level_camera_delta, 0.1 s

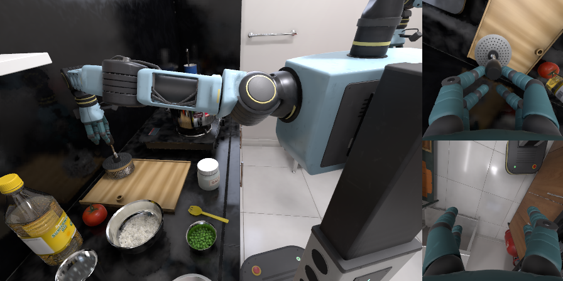R 648 198 792, 0 100 0, -98 0 -22, 112, tips 19 -66 131, 19 66 131, -19 66 131, -19 -66 131. L -424 357 612, 0 100 0, 34 0 -94, 23, tips 19 20 131, 19 -18 131, -19 -15 130, -19 14 130. Base. Camera 535, -3 54 84, 100 5 0

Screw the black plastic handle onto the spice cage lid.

R500500500500500500500 L500500500500502500483t500473487i500537478m500532480r500467479 B500500500
